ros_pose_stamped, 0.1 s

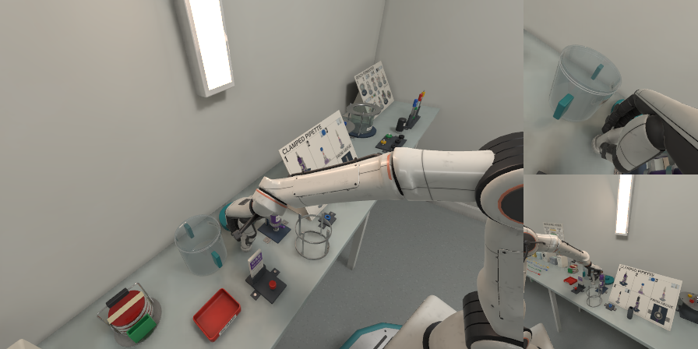R 634 249 58, 0 0 -100, 99 15 0, 17, tips 22 48 175, 34 85 176, 8 87 177, -14 62 79, -31 60 72. Base. Camera 159 446 702, 68 -42 -60, -57 -81 -9
pose: {position: {x: 0.6338, y: 0.2488, z: 0.0577}, orientation: {x: -0.652, y: -0.758, z: 0.001, w: 0.001}}
gripper: {position: 0.0168}
thumb: {thumb_x: 0.0219, thumb_y: 0.0482, thumb_z: 0.1752}
index: {index_x: 0.0339, index_y: 0.0852, index_z: 0.1765}
middle: {middle_x: 0.0081, middle_y: 0.0873, middle_z: 0.1768}
ring: {ring_x: -0.0141, ring_y: 0.0619, ring_z: 0.0790}
little: {little_x: -0.0314, little_y: 0.0598, little_z: 0.0720}
base: {forward: 0.0000, left: 0.0000, turn_left: 0.000}

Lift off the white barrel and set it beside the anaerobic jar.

pose: {position: {x: 0.6340, y: 0.2489, z: 0.0587}, orientation: {x: -0.651, y: -0.759, z: 0.003, w: 0.002}}
gripper: {position: 0.0180}
thumb: {thumb_x: 0.0220, thumb_y: 0.0477, thumb_z: 0.1750}
index: {index_x: 0.0338, index_y: 0.0862, index_z: 0.1764}
middle: {middle_x: 0.0081, middle_y: 0.0883, middle_z: 0.1768}
ring: {ring_x: -0.0143, ring_y: 0.0621, ring_z: 0.0780}
little: {little_x: -0.0307, little_y: 0.0597, little_z: 0.0724}
